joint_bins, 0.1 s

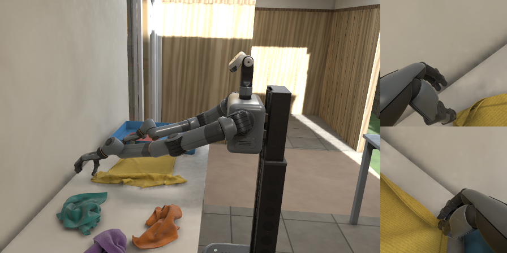R joints 37 43 -45 81 22 -48 51, 724 -233 827, 18 0 -98, 98 -1 18, 0, tips 17 44 121, 24 57 124, 6 57 124, -13 52 121. L joints 66 21 -72 40 29 -33 62, 838 118 854, 28 0 -96, -96 0 -28, 53, tips 17 -11 124, 27 -81 125, 6 -81 125, -16 -81 121. Torso joints 629. Base. Camera 186 1628 1605, 8 -95 -30, -100 -9 3

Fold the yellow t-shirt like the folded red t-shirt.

128 128 128 128 128 128 128 0 128 128 128 128 128 128 128 128 128 128 128 128 128 133 129 137 130 123 127 159 128 129 128 128 127 128 128 127 128 128 127 128 128 128 128 128
